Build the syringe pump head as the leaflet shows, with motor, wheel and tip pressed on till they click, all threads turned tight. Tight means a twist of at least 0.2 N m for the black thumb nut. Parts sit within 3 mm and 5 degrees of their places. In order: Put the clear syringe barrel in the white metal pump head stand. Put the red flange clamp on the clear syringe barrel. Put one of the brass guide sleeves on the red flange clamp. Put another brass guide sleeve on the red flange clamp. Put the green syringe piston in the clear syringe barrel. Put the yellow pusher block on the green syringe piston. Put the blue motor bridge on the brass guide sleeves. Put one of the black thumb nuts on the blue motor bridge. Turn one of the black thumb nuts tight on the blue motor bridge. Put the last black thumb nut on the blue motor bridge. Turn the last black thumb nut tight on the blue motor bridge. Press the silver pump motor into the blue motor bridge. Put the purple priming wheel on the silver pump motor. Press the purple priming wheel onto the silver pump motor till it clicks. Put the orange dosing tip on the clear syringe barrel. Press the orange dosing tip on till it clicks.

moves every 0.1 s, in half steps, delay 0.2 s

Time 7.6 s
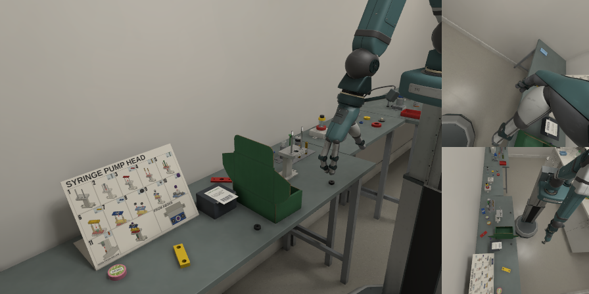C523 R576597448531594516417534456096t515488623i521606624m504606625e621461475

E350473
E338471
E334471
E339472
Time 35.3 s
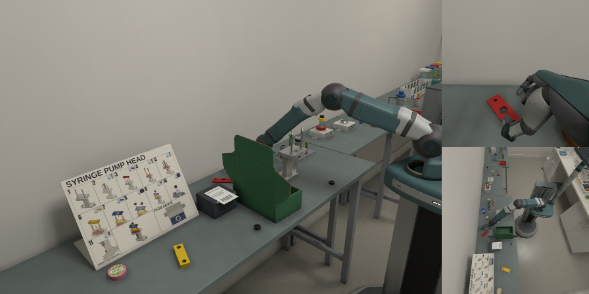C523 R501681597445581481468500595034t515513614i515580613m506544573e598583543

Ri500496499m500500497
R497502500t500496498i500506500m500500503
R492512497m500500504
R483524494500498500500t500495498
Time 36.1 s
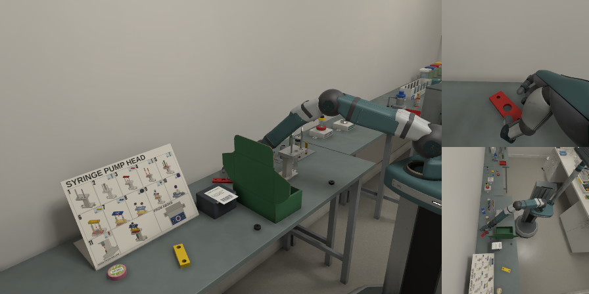C523 R497688595445581480466500594035t515513611i516581612m506544574e596590543

R492514497
hold
hold
Rt501505496i501495496
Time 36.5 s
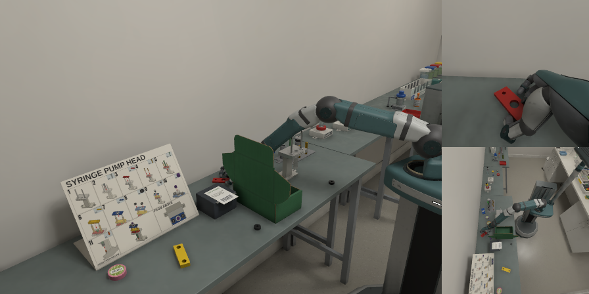C523 R495691594445581480465500594035t515513611i516581612m506544574e594594543

hold
Ri500496497
Rt500503499i500497499
Rt500505499i500495499
Ri500495500
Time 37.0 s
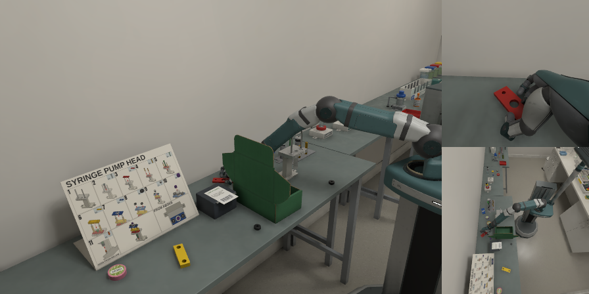C523 R495691594445581480465500594028t516517607i516576608m506544574e594594543

Ri501495500
Rt500499500i500499500
Rt500500499i500498499m500500498
Rm500500497
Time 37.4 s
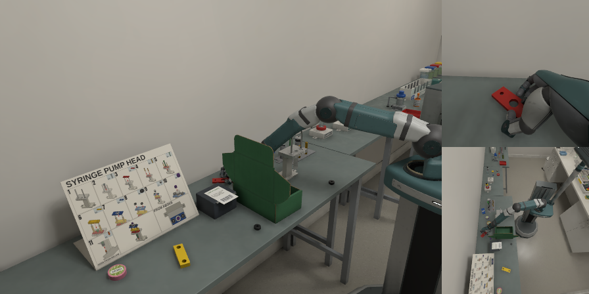C523 R495691594445581480465500594021t516522606i517571608m506544574e594594543

R499500499501498499500t500502500m500500497
R496502498503492492500i500498500m500500497
R494506500506486483500m500500497
R494506500511480476500t500502500
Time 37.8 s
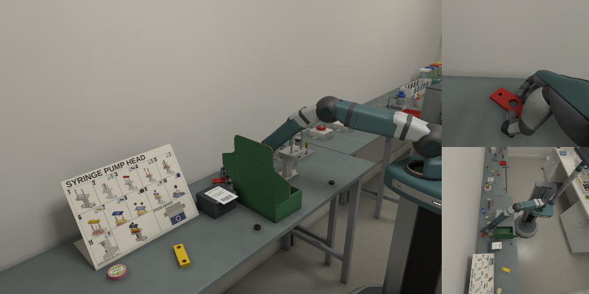C523 R495691594446582480464500593020t516522606i517570607m506544571e594595543

R497504500512476475500
R499504499514474474500i500497499
R499504499515472475500t499502499m500500499
R499504499516470476500t499503499m500500498
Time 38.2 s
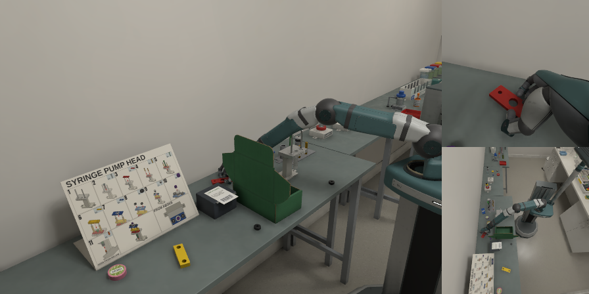C523 R495692594463591480451500587020t517522607i517570607m506544569e594597543

R499504499516470476500i500496499
R499502499516468479500i501495499m500500497
R499502499518468481500t500504499
R500504497517468484500m500501498
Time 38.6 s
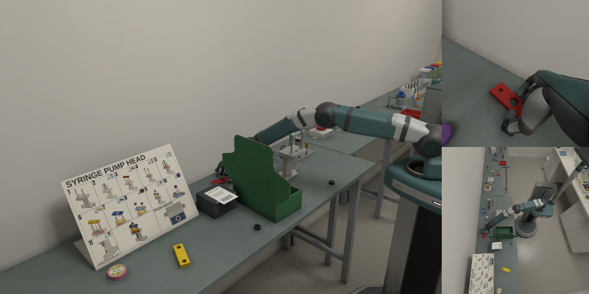C523 R495692595483597485433500575020t517522606i517570607m506544567e593601543

R500504497519468485500m500501498
R499504499519468485500
R499504499520468486500
R499502499520468489500
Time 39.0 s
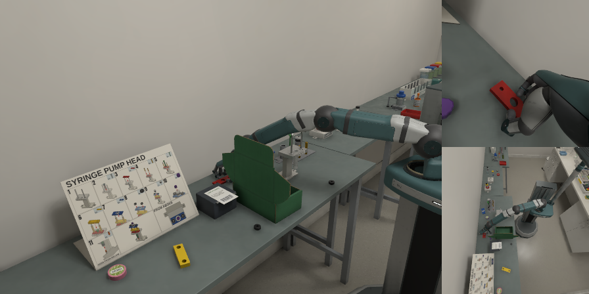C523 R496692595497600496418500557020t517522607i517570607m506545564e592604542

R499502496520468489500
R499504496517474492500
R499504499513480493500
hold
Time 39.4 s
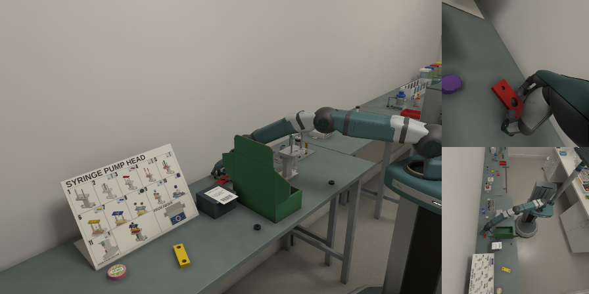C523 R496692595504599510407500538020t517522607i517570607m506545563e592604542

hold
R500502500500500500500
hold
Rt499503499i500497500
Rt500501500i500499500
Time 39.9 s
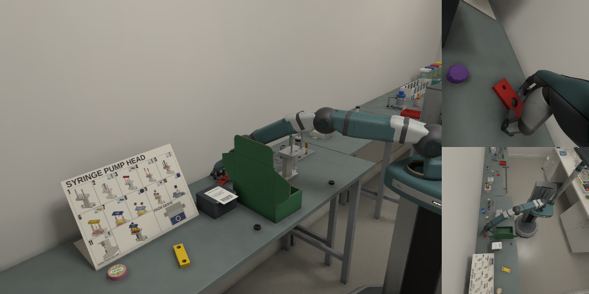C523 R496692595505599515405500531020t517522607i517570607m506545563e592604541

R501502499500500500500t500499500i500501500
Rt500496500i500503500
Rt498495500i499505500
Rt499495500i499506500m500499505
Rm500498507
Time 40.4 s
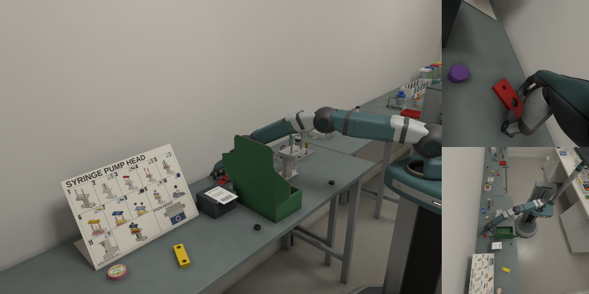C523 R496692595505599515405500531025t517519607i517573607m506545563e592604541

Rt501499499m500499507
R500498500499502501500m500500506
R500498500494510503500t500501500
R499500499489518505500
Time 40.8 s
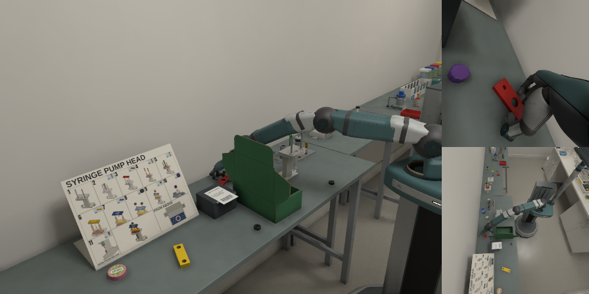C523 R496692595505599515405500532028t517517607i516577607m506543571e592604541

R499500499486520505500m500500501
R497500497489518505500m500500501
R499500499493512504500
hold
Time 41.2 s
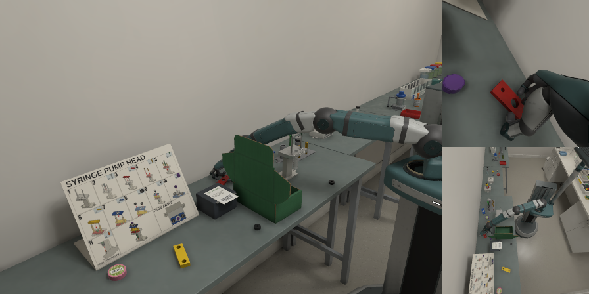C523 R496692595503600505410500543028t516517607i516577607m506543574e592604542

hold
hold
Rt501506500i501495501
hold
Ri500495500
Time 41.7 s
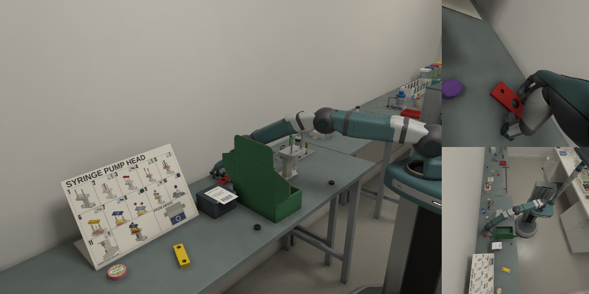C523 R496692594502600504411500545026t516518607i516576607m506543574e592604542

Ri500495500
Ri501495500
Rt499497499i500499499
Rt499500499i500498499m500500497
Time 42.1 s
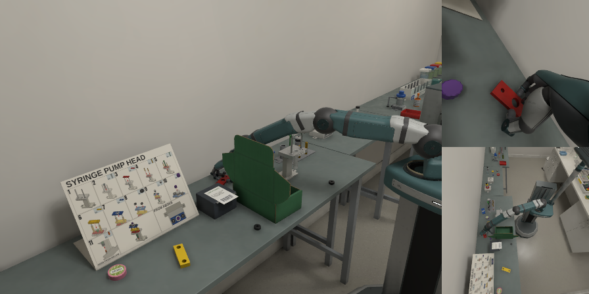C523 R496692594502600504411500545020t517522607i517570608m506543574e592604542

Rt500502499
R500488500t501505499i501496499m500500497
R503466500i501496499m500500497
R516442499499502499500i501495499m500500497
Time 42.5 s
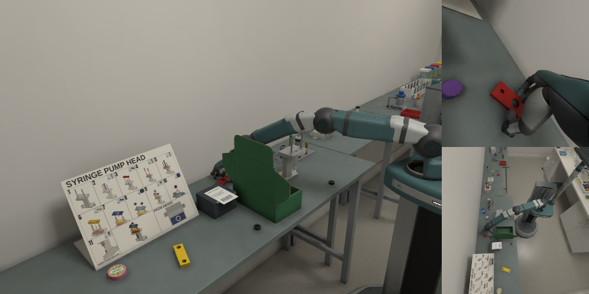C523 R496692594502600504411500545019t517522606i517570607m506543571e592604542

R535422497499504499500t500504499m500500497
R551410496497506500500m500500497
R564408495497508500500m500500497
R572412495497508497500
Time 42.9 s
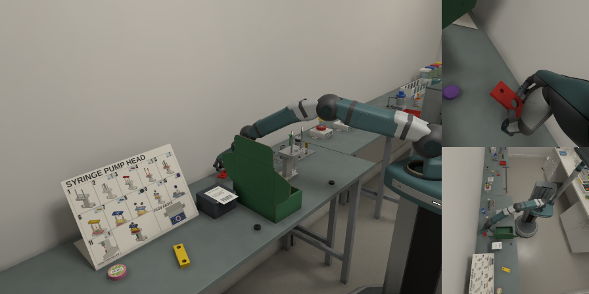C523 R502677594502600503412500548019t517523606i517569608m506543567e596585541

R577416497497508497500m500500497
R577418497497508497500
R578420495499508499500
R581422495499508499500m500501499
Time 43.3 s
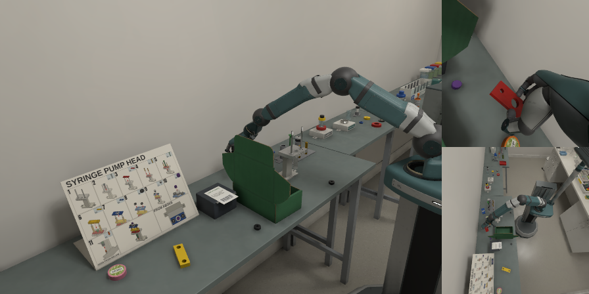C523 R517659593502600501415501553019t517523607i517570608m506544564e607563538

R584424495499508499500
R585426497497510497500
R588426497497510497500
R589430496499512499500
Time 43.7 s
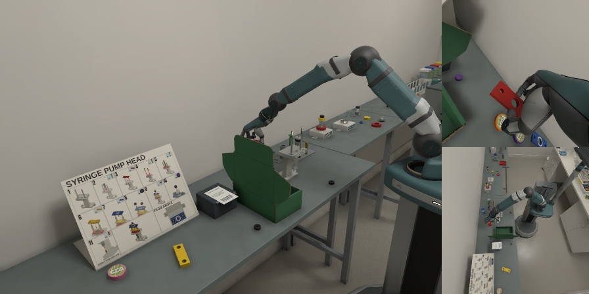C523 R534643592502600500418502558019t517523607i517570608m506544563e620547532

R592432496499512499500
R595436496499512499500
R598442496500514500500
R599452497499516501500
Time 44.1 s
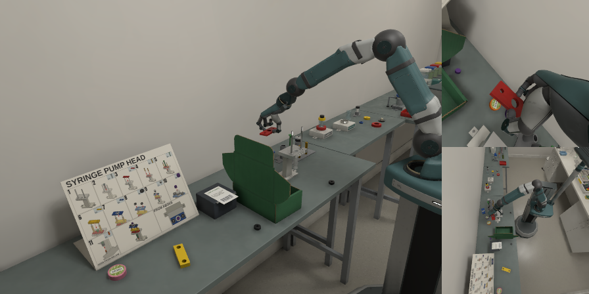C523 R553629591502600499423502564019t517523607i517570608m506544563e636536524

R602462497500516500500
R589480498500514500500
R568502499501510501500
R540518501501508501500
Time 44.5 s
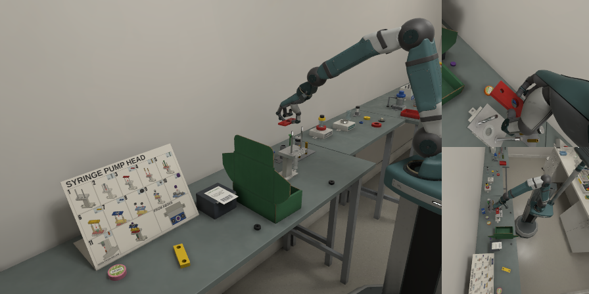C523 R572622590500600499431501572019t517523607i517570608m506544563e650529515

R518524502
R506520503
hold
R501502501
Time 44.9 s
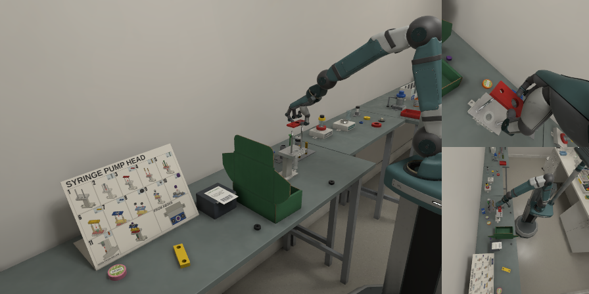C523 R577626590499600500433500574019t517523607i517570608m506544563e651529514

hold
hold
R501510501500498497500
R501518501499498496500
R501518501
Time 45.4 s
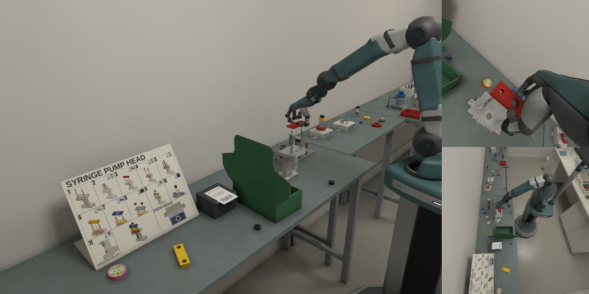C523 R578626590500600500433500574019t517523607i517570608m506544563e651529515

R500512500
R501510499
R500510500
R500510500
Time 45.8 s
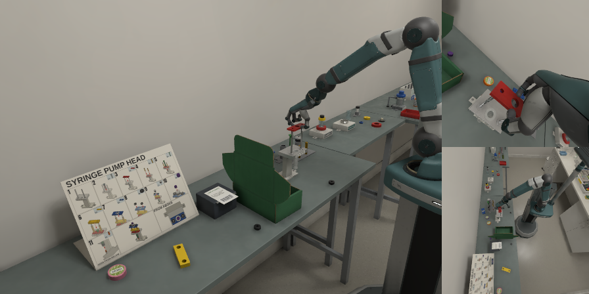C523 R578629590501600499432501574019t517523607i517570608m506544563e649530516

R500508500
R500504500
R500502500
hold
